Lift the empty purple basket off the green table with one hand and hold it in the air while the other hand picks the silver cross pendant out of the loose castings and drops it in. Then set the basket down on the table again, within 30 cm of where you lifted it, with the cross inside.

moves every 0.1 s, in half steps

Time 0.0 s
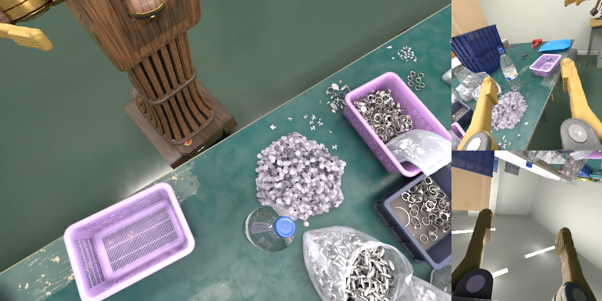C571 R434564297591509459541502591100e318599330 L526581362457506410410498543100e545578490

R496500503 L497498505
R494502499499498502500 L504500506503498499500
R493510496497496505494 L509506505504494500500
R488528489496494512500 L518516505509488500500
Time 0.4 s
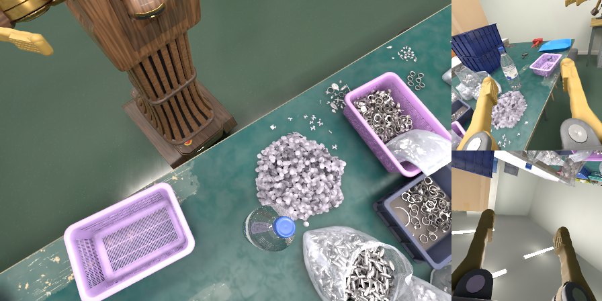C571 R434565297591510460540503592094e318599330 L527582362458507409409497542100e545578491

R481550479493490519493 L529530501513482502496
R473572468491484527500 L540544500519474503500
R469590459487480534494 L551556497525466504500
R465600455484476539500 L558564496529462504500
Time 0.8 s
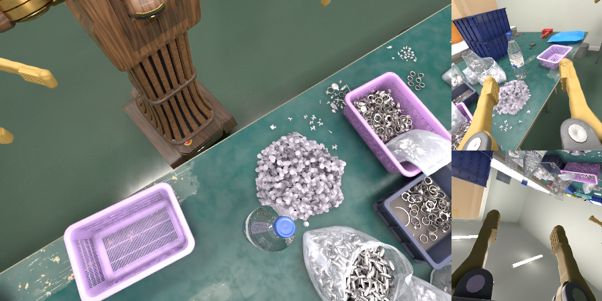C571 R431576291592521467531513594081e316602333 L533589361470516406405492529096e544576491

R463606454483476543494 L564568494532458503495
R461610453484474545500 L565570495532458503500
R463610454484474545494 L565568495532456503500
R464610452484474545500 L565568495532456503500
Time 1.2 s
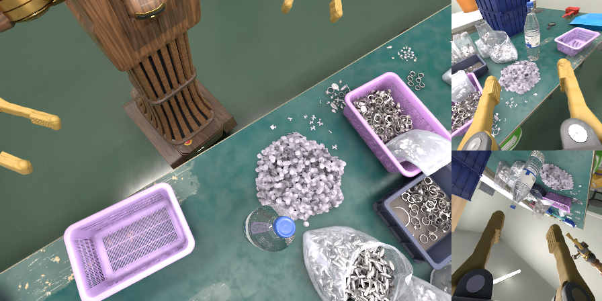C571 R426594284589540476514526595069e315603335 L543600359491531405401486505091e541564488

R464608452484474545493 L565566495532456503496
R462608451484476545500 L564568497532458503500
R461608453484476544494 L563568496532458503500
R461610453484476544500 L562568498530458502500
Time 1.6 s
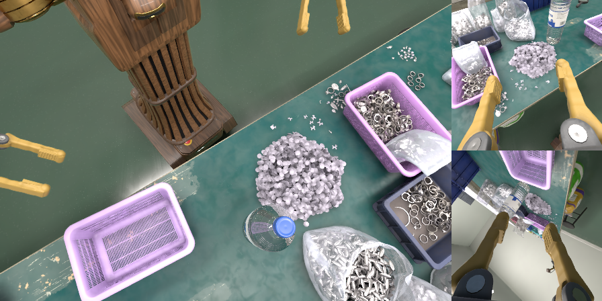C571 R420611276580558483493536593056e317602332 L554611358510547412403485481087e538551478

R462612451484474544495 L562566498530456502496
R471620451483476543500 L563568496530456502500
R484628452484478539500 L563568496532456503500
R503628459488484532500 L563568496531458505500
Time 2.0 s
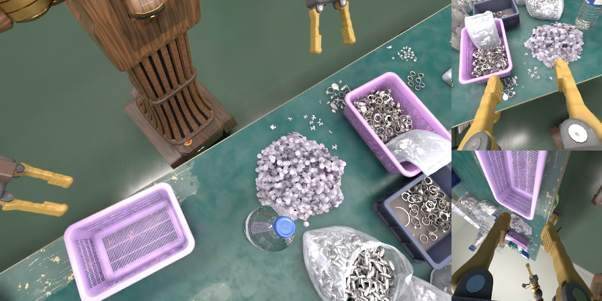C571 R417629268567573487473539588051e320600327 L563622357528561426410489457083e535542462

R519618467491488522500 L562568498531458505496
R526596480 L564572499531458505500
R526568489 L564578497532458503500
R518540496 L556584495526464502500
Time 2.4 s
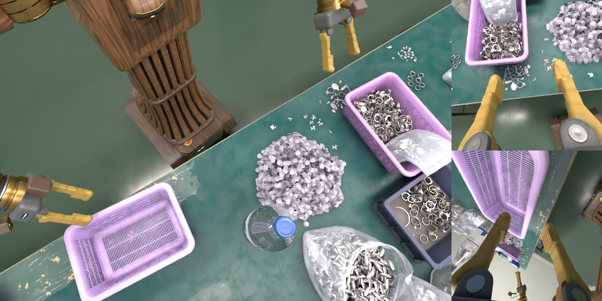C571 R421644264562578488467540586051e325598321 L574634356540573445422495437079e528536439

R510520498499500502500 L544590493520472501500
L529582497512482499500
L516566499507490499500e512560419
R500498504 L508542502e511548443
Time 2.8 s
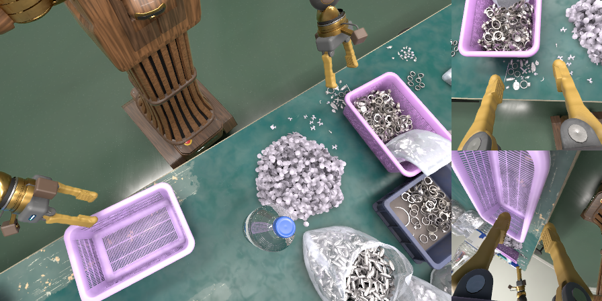C571 R422646264561578488467540585051e326597320 L578646354545577454429500430079e527542424

L503522504
hold
hold
hold
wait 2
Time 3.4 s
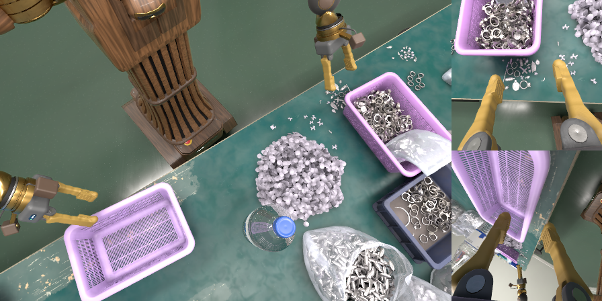C571 R422646264561578488467540585051e326597320 L579648354545577455429500430079e528544422

hold
R495496504 L496498507
hold
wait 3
R504506500
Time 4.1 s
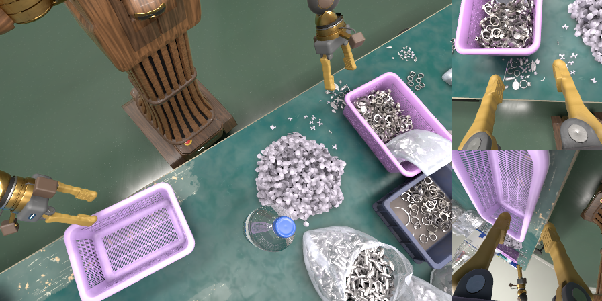C571 R422646264561578488467540585051e326598320 L579648355545577454429500430079e528544422

R512518499501500498500
R525534495
R535546493
R539552493
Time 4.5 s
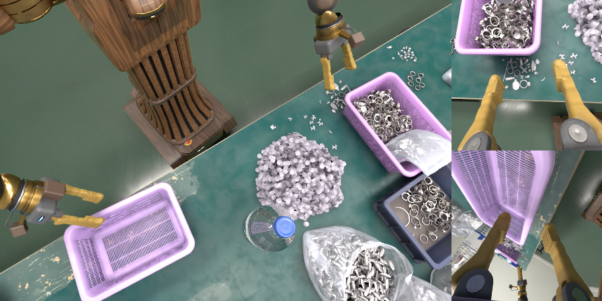C571 R425650263562578488467540586051e328597318 L579648355545577454429500430079e528544422

R539554493
R534546495
R527538496500500500500
R518522500
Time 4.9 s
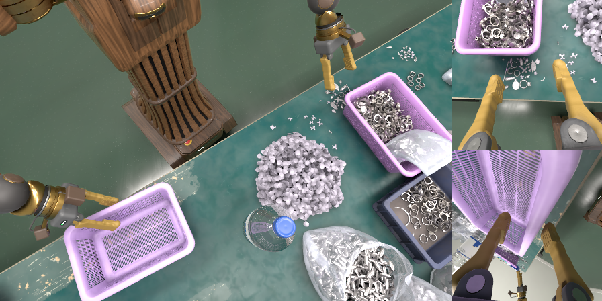C571 R431658262562578488467539586051e334596313 L579648355545577454429500430079e528544422

hold
hold
hold
hold
R498498504500500500460
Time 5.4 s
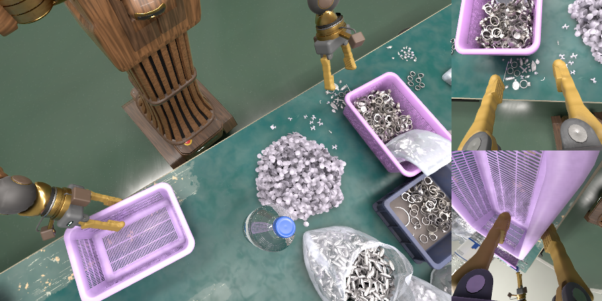C571 R432659262562578488467539586051e335596312 L579648355545577454429500430079e528544422

R498498504500500500460
R498498504500500500460
R498498504500500500464
hold
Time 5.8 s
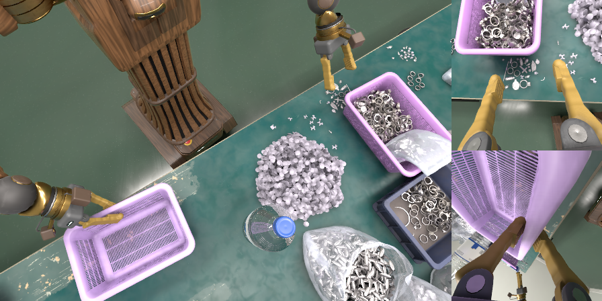C571 R432659262562578488467539586003e335596312 L579648355545577454429500430079e528544422

hold
hold
hold
R496490503 L500502504500502500497
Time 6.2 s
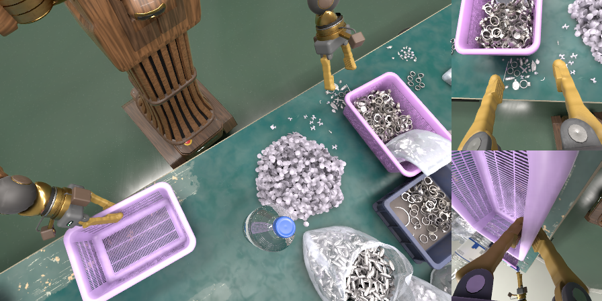C571 R432659262562578488467539586002e335596312 L579648355545577454429500430079e528544422

R496478503 L502504505500508500493
R497456501 L504510505500516500500
R501436503 L507516504500524500493
R507420508500496500500 L508524502500534500500
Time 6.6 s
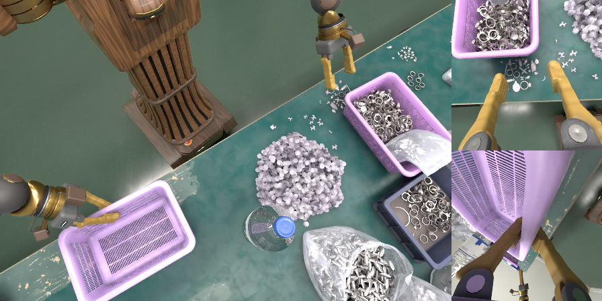C571 R432653262562578488467539586002e334596312 L579650355541577451423500436065e531546425

R516414517500488500500 L509530500500542500493
R535428533499476497500 L512532499498548499500
R555448551499464497500e555486458 L513534500498550499493
R573468564501456498500e571490449 L513532500498550499500
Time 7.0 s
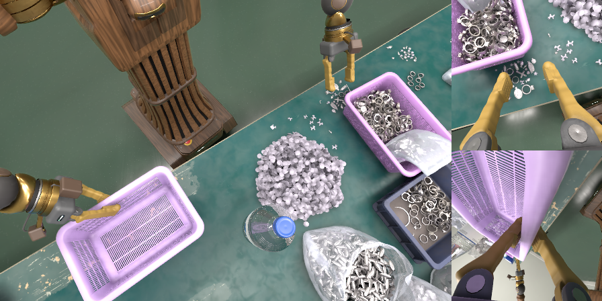C571 R438643266563578496456540581002e335594311 L581655354528577442410500457051e541554434

R583480570500450500500e585488444 L513532502500550500493
R589488572500448500500 L512532504500550500500
R592494571498446499500 L512532504500550500496
R592496570499448497500 L512530504500546500500
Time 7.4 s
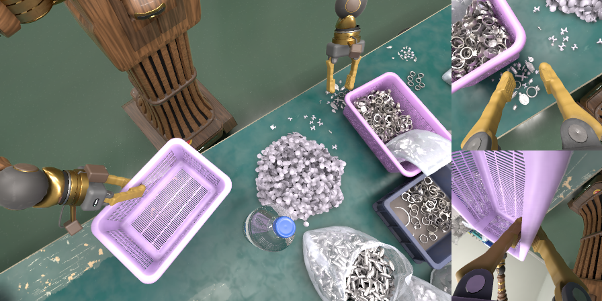C571 R452641277561578514435539565002e345592305 L583660353511577437402500483040e548564440

R588496565499450497500 L509526505498540499500
R578496558501458498500 L504518505498530499500
R565496549500464500500 L503512504498520499500
R546498537500474500500 L501504503500512500500
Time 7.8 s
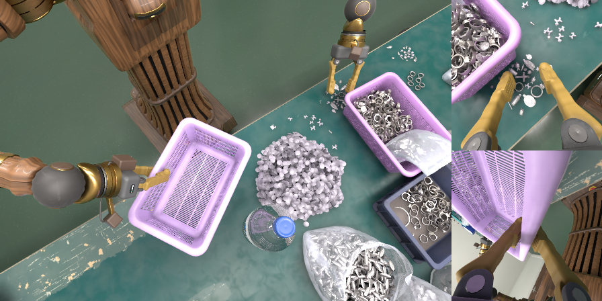C571 R464641285557578528422539549002e358591299 L584664353501576435400500499040e551572442

R530498524498482499500 L501500503500506500497
R515498514499490497500 L498498504
hold
hold
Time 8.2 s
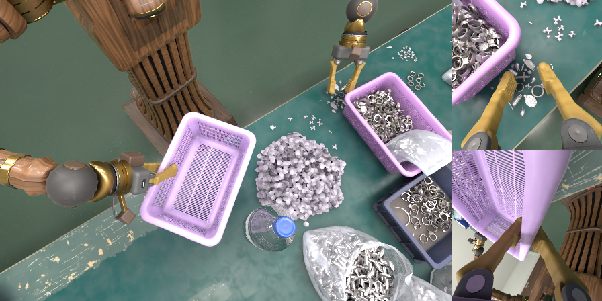C571 R467641287555577531420540544002e363591298 L585664353500576435400500501037e552573442

hold
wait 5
L497496501
hold
hold
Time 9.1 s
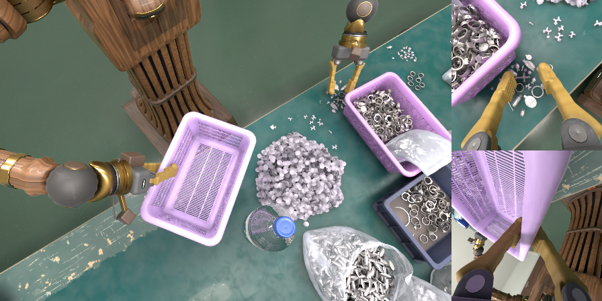C571 R467641287556577531420540544002e363591298 L584664353500576435400500501037e552573442

hold
hold
L491506504500500500472
L485514503
L481522502
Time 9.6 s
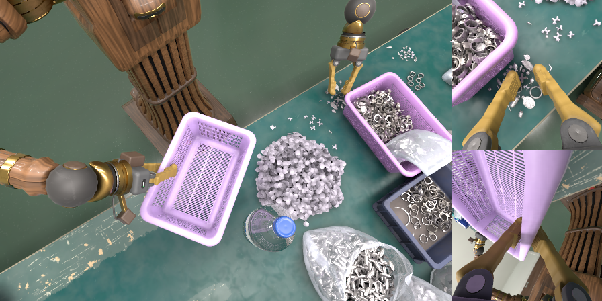C571 R467641287556577531420540544002e363591298 L583665353499576435400500501015e552574442

L483526503
L487526503
L491522504
L496518503
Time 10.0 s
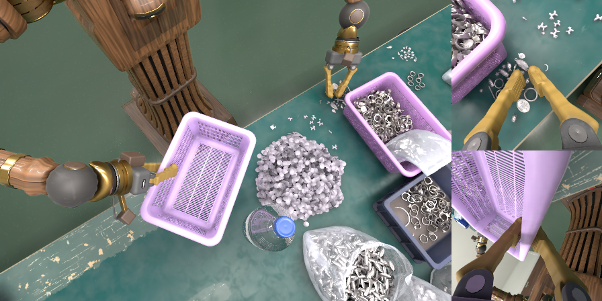C571 R467641287556577531420540544002e363591298 L582669353499576435400500501008e552576442

L496516503
L498512504
hold
hold
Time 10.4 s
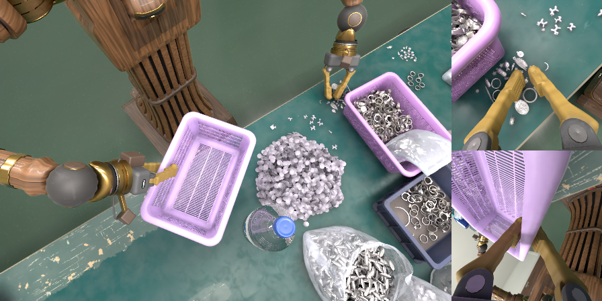C571 R467641287556577531420540544002e363591298 L582671353499576435400500501008e553578441

hold
hold
hold
hold
L498502504
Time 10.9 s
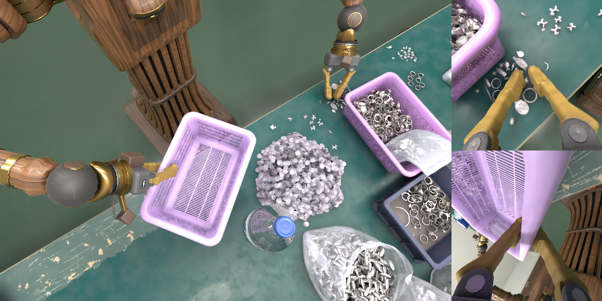C571 R467641287556577531420540544002e363591298 L582671353499576435400500501008e553578441

L498504504
hold
hold
hold
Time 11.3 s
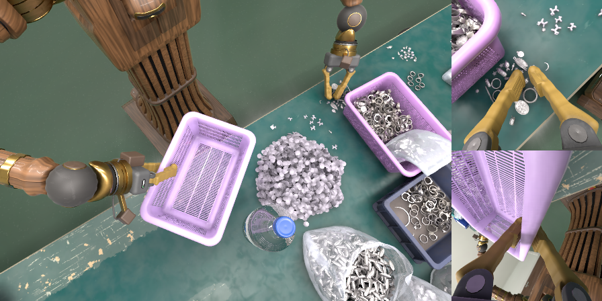C571 R467641287556577531420540544002e363591298 L582671353500576435400500501008e553578441

hold
L497504505
L495504504
L493504505
L489502503
L482502504
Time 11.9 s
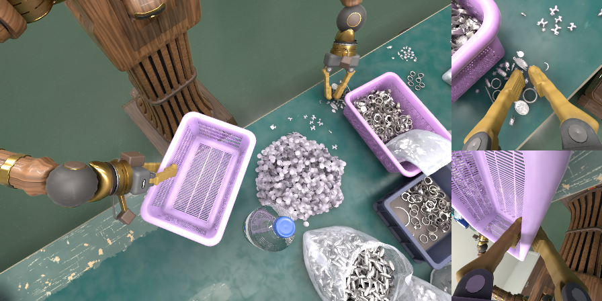C571 R467641287556577531420540544002e363591298 L582671353500576435400500501008e553578442

L473502504
L466502505
L461502505
L460502504
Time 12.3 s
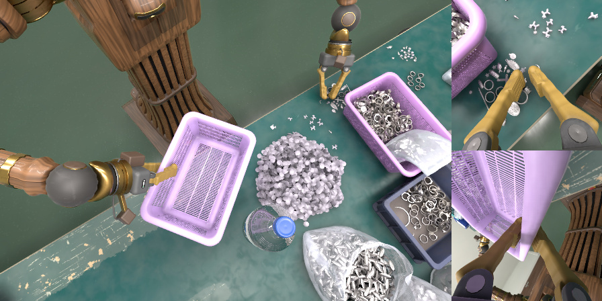C571 R467641287556577531420540544002e363591298 L577671353500576435400501500009e553577442

L460504504
L460504504
R499498502 L462504503
L470500502
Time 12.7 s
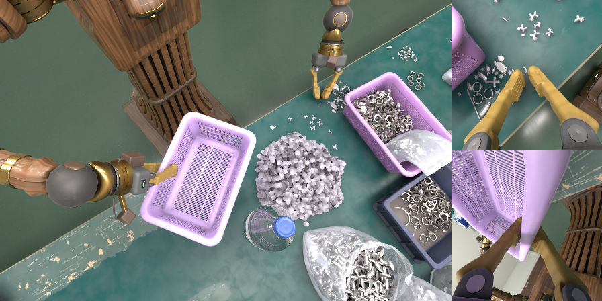C571 R467641287556577531420540544002e363591298 L572672353500576435400500500008e552575442

L477500502
hold
L490498502
L494492504
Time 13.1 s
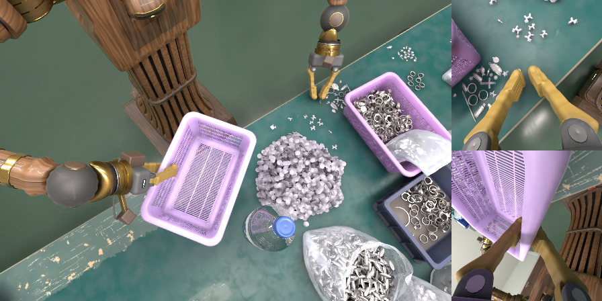C571 R467641287556577531420540544002e363591297 L570671353500576435400500500008e552575442

L495484502500500500503
L501478503500496500500
L505476503500490500510
L512480504500480500500
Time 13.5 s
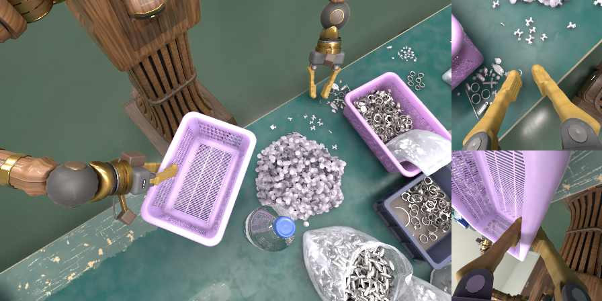C571 R467641287556577531420540544002e363591297 L570669353501576435400500498019e551572442

L516484504500472500509
L521486504501464498500
L523486503501458498510
L527486505501454498500
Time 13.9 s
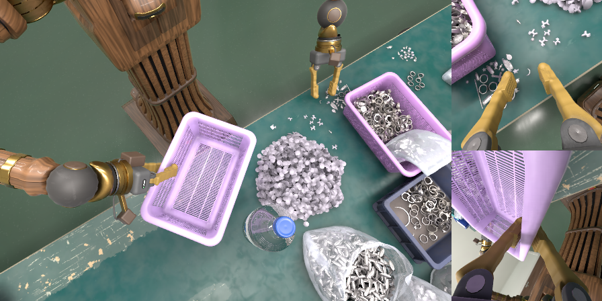C571 R467641287556577531420540544002e363591297 L574667353513577437402500479037e550569440

L527488505500452500509
L529488506500452500500
L526488506500452500506e472484427
L524488506500456500500
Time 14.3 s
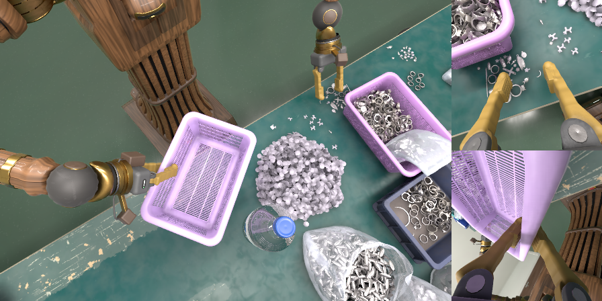C571 R467641287555577531420540544002e363591297 L578665353528577442411500455052e547564435

L520488506501462498500
L515492505501472498500
L511494505501480498500
hold
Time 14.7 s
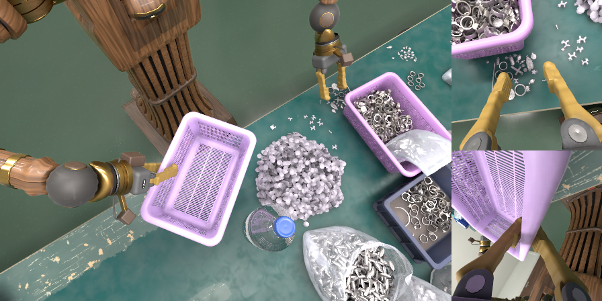C571 R467641287556577531420540544002e363591297 L581664353537577447418500442052e543561429

L502496505500494500503
L500498504
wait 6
L499500506
hold
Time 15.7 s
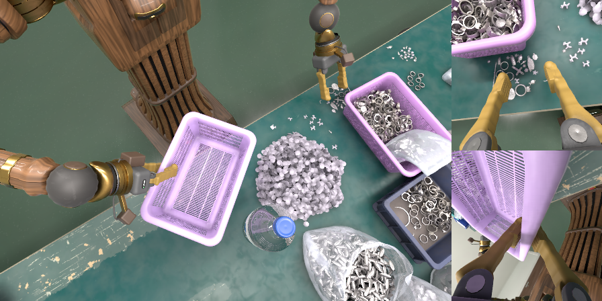C571 R467641287556577531420540544002e363591297 L581664353538577448419500441055e543560428

hold
hold
hold
L497500505500504500479
L495502504499508502500
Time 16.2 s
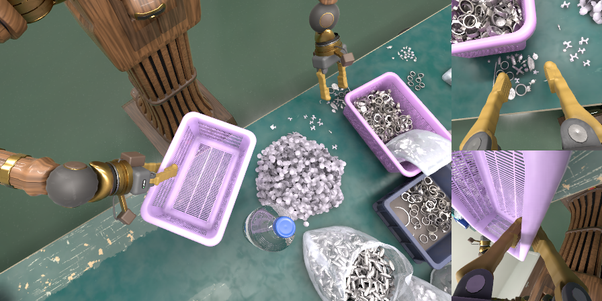C571 R467641287556577531420540544002e363591297 L581664353538577448419500441054e543561429

L494502504498516504500
L490504502497524505500
L487504500496532507500
L485506499495540509500
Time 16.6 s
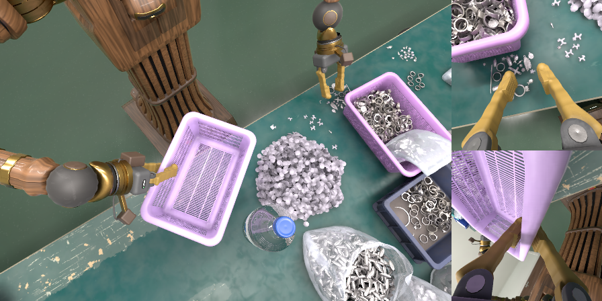C571 R467641287556577531420540544002e363591297 L580665353530577443413497451034e546563433

L484508501496544512500
L484508501496546512500
L483506503495544511500
L485506503495540511500
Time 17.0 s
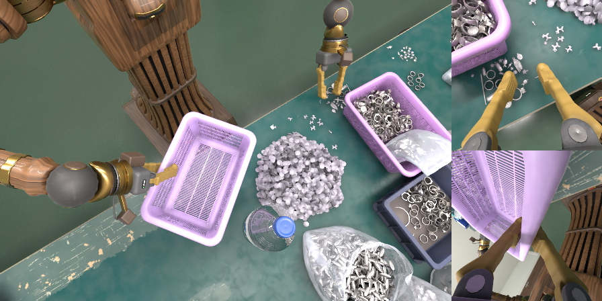C571 R467641287556577531420540544002e363591297 L577667352511577437404491472034e550569439

L487504503495532509500
L491508504497524505500
L494510504498516504500
L494514504
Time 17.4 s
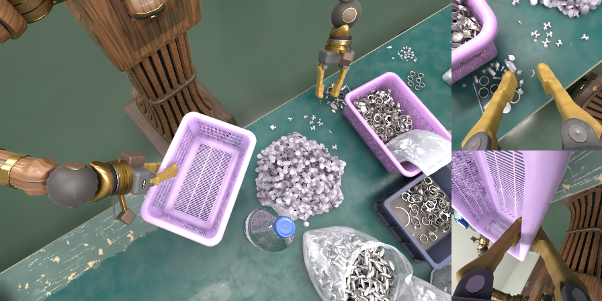C571 R467641287556577531420540544002e363591297 L576668352498576435402487487034e552573442

L496514503
L496516503
hold
hold
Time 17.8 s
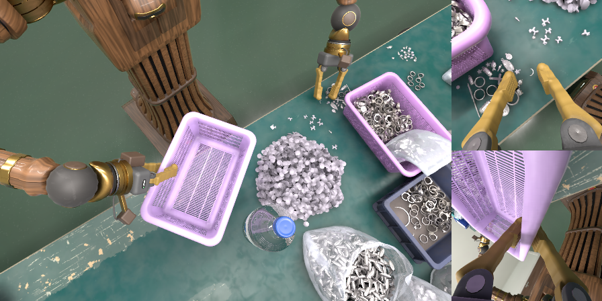C571 R467641287556577531420540544002e363591297 L576670352497576435402486489034e552576442

L495502504
L491502504
L485502503
L479502505
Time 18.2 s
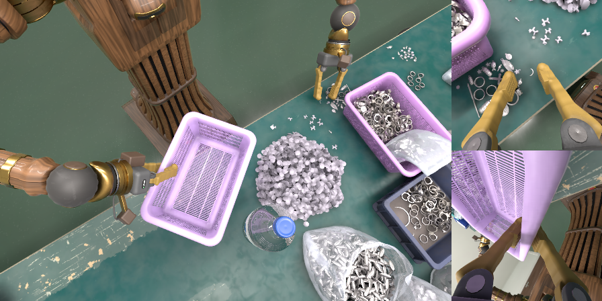C571 R467641287556577531420540544002e363591297 L575670352497576435401487489034e552576442

L478502504
L482502504
L485502503
hold
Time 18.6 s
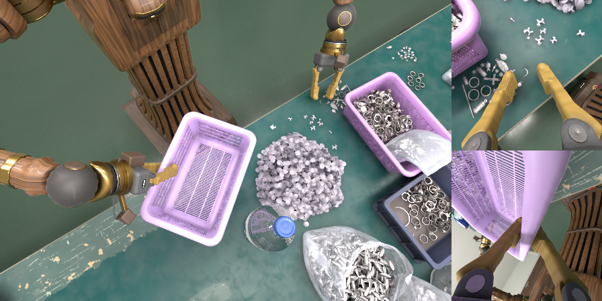C571 R467641287556577531420540544002e363591297 L573670352497576435401487489034e552575442

hold
hold
L495502504
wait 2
L499502506
L501502507
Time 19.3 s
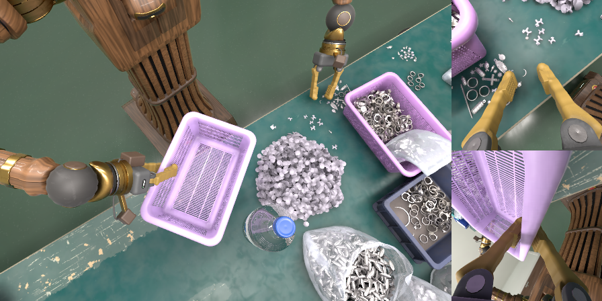C571 R467641287556577531420540544002e363591297 L573670352497576435401487489034e552575442

L503502508
L504502509
L502502510
L497502510
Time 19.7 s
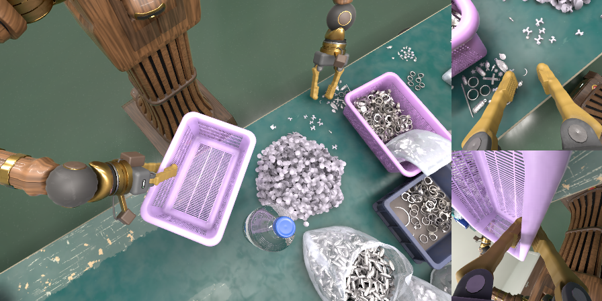C571 R467641287556577531420540544002e363591297 L573670353497575434401487489033e552575443

L491502509
L487502507
L483502507
L486502506
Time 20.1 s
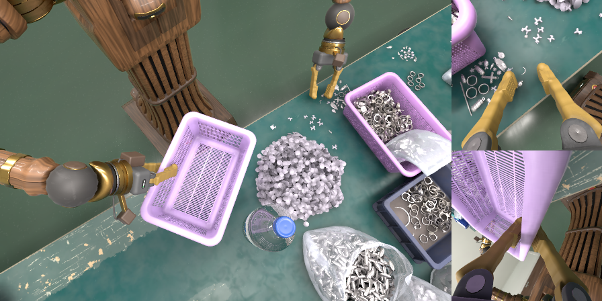C571 R467641287556577531420540544002e363591297 L572670353497575434401487489034e552575443

L488502505
hold
hold
hold
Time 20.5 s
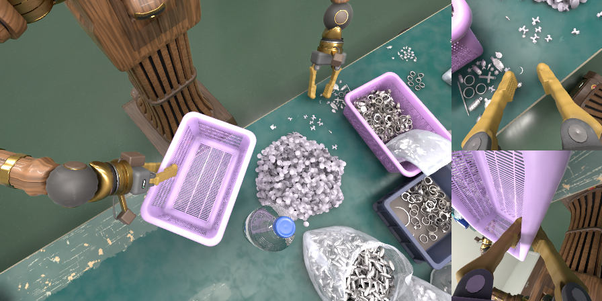C571 R467641287556577531420540544002e363591297 L571670353497575434401487489034e552575443

hold
hold
L498494504
L500486504
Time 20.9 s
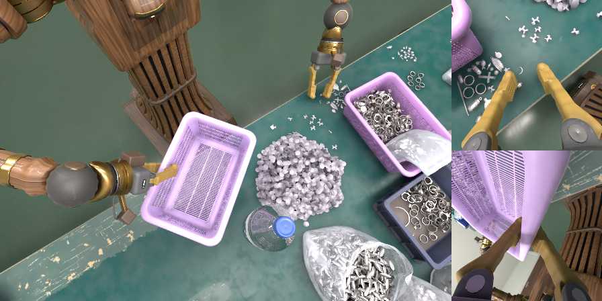C571 R467641287556577531420540544002e363591297 L571670354497576435402487489034e552575443

L503482504501496498500
L507480504501490494497
L512484504503480490500
L516490504503472486500
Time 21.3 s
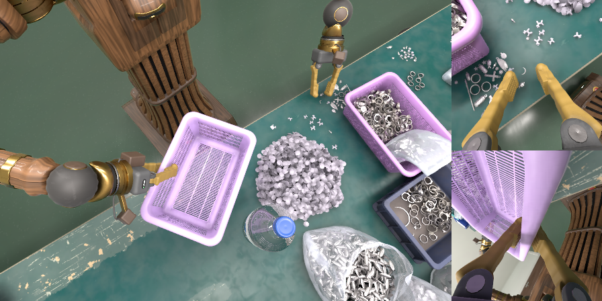C571 R467641287556577531420540544002e363591297 L572668354503576435402489483031e551572443

L518494505504468484500
L518496505505466482500
L515498505504472484500
L511498505504480488500
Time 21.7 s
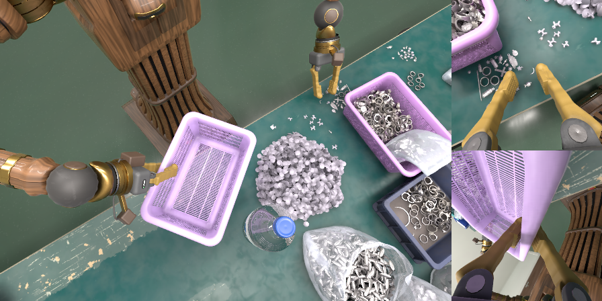C571 R467641287556577531420540544002e363591297 L575667354520576439406498467031e549568439

hold
L502498505502494496500
L500498504
hold
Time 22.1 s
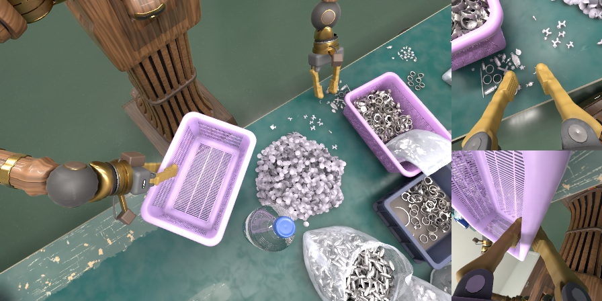C571 R467641287556577531420540544002e363591297 L576667354524576440407500464031e548567437

hold
L498498504500500500469
hold
hold
